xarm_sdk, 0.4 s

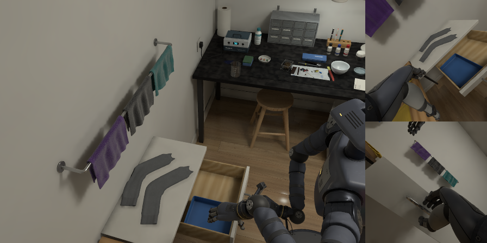R 385 0 49, 87 0 -49, 49 5 87, 31, tips 15 24 124, 21 70 125, 4 70 125, -12 70 121, -28 72 110. L 440 260 328, 0 0 -100, -99 16 0, 96, tips 15 12 123, 21 -106 124, 4 -106 125, -13 -107 122, -28 -104 102. Base. Camera 321 918 1458, 28 -68 -68, -94 -33 -6
right.set_servo_cartesian([385.4, -0.2, 49.2, 119.2, 2.8, 91.4])
right.set_gripper_position(276)
right.move_thumb(14.9, 23.6, 123.9)
right.move_index(21.4, 70.1, 125.4)
right.move_middle(3.9, 69.5, 125.2)
right.move_ring(-12.1, 69.9, 121.3)
right.move_little(-27.7, 72.5, 109.6)
left.set_servo_cartesian([440.0, 259.8, 327.6, -180.0, 0.0, -99.5])
left.set_gripper_position(850)
left.move_thumb(15.0, 12.0, 123.1)
left.move_index(21.1, -105.7, 124.2)
left.move_middle(4.0, -106.2, 125.3)
left.move_ring(-12.6, -106.9, 121.5)
left.move_little(-28.2, -104.4, 102.2)
base.move(0.0, 0.0, 0.0)

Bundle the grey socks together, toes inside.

right.set_servo_cartesian([364.7, -9.1, 92.6, 127.7, -1.9, 91.3])
right.set_gripper_position(329)
right.move_thumb(14.9, 20.4, 123.9)
right.move_index(21.4, 72.9, 125.2)
right.move_middle(3.8, 73.1, 125.2)
right.move_ring(-12.1, 73.5, 121.3)
right.move_little(-27.6, 75.9, 109.6)
left.set_servo_cartesian([439.5, 259.5, 327.9, -179.9, 0.0, -99.5])
